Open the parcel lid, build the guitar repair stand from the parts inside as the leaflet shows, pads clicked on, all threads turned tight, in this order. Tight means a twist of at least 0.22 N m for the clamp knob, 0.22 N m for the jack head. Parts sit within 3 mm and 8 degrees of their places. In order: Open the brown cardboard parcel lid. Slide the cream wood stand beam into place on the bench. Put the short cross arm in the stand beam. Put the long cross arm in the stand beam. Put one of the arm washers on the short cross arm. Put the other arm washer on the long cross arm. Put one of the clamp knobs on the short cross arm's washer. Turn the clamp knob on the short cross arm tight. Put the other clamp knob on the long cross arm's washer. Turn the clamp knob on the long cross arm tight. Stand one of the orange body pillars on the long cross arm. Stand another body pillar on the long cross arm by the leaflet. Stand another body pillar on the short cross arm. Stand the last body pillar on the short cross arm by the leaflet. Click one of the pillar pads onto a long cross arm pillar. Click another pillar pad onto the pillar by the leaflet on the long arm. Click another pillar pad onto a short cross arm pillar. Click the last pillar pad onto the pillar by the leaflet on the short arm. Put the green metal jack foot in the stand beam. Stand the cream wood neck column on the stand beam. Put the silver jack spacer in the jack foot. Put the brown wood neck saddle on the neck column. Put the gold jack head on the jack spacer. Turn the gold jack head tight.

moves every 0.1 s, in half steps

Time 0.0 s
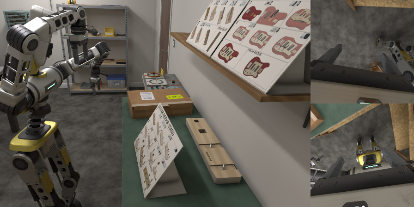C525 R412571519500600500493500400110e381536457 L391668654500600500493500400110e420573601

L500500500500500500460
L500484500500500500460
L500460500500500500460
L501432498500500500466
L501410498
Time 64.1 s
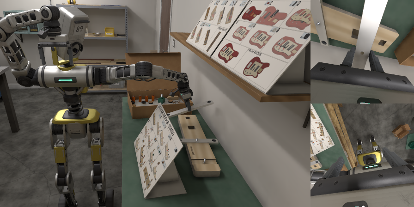C525 R390571498500600500401500487110e323536518 L560655562530595503487501599040e489581520

B550500501
B556500501
B562500500
B565500500
B568500500
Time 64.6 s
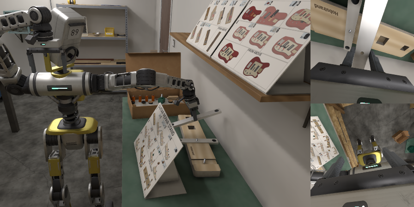C525 R394571465500600500401500487110e327536487 L564655530530595503487501599040e493581489

B568500501
B568500501
B566500500
B562500500
B557500500
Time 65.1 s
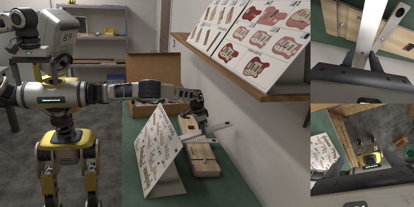C525 R399571429500600500401500487110e331536451 L569655494530595503487501599040e497581454

B551500501
B544500500
B536500500
B526500500
B517500500
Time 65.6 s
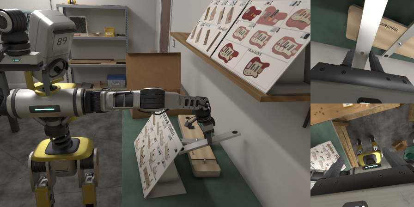C525 R402571409500600500401500487110e334536428 L571655475530595504486501599040e500581431

hold
hold
hold
hold
hold
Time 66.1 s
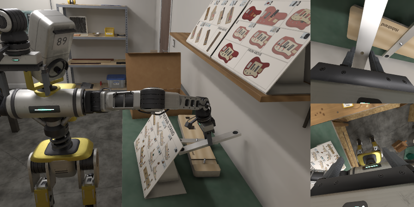C525 R402571409500600500401500487110e335536427 L572655474530595503487501599040e501581430

L497512499501502506500
L497528499500504513500
L496544500497506520500
L496554497497508524500
L494556497498508526500
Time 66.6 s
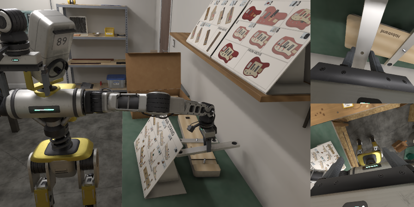C525 R402571409500600500401500487110e335536427 L571666474514599501492500600040e506586434

L494552497499508523500
L495542498499506519500
L497528499500504513500
L498512501499502507500
hold
